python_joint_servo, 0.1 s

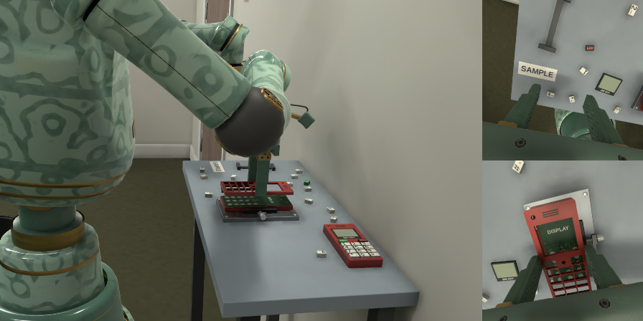R joints 56 9 -77 94 91 -120 118, 385 12 837, 0 0 -100, 1 -100 0, 58. L joints 47 53 -61 126 99 -117 105, 353 224 882, 0 -1 -100, 2 -100 1, 58. Torso joints 348. Base. Camera 160 -924 1196, 19 93 -31, 98 -18 6
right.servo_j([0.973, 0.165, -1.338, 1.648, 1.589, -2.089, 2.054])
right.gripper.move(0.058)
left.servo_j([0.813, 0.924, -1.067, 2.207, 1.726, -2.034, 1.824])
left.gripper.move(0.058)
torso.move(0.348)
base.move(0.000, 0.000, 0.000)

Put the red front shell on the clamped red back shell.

right.servo_j([0.960, 0.162, -1.337, 1.633, 1.565, -2.073, 2.032])
right.gripper.move(0.052)
